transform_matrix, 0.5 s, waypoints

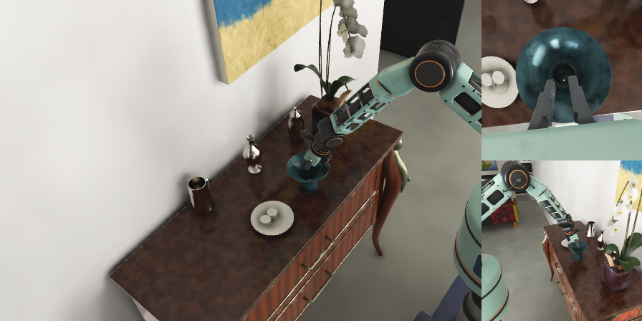R 151 -670 105, 1 -41 -91, -100 -1 0, 20. Camera 1085 35 1337, -47 -53 -71, -65 75 -12
matrix: 0.005 -1.000 0.007 0.151 -0.914 -0.008 -0.406 -0.670 0.406 -0.004 -0.914 0.105; gripper: 0.020

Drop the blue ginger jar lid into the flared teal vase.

matrix: 0.005 -1.000 0.006 0.139 -0.914 -0.007 -0.407 -0.599 0.407 -0.003 -0.914 0.186; gripper: 0.077
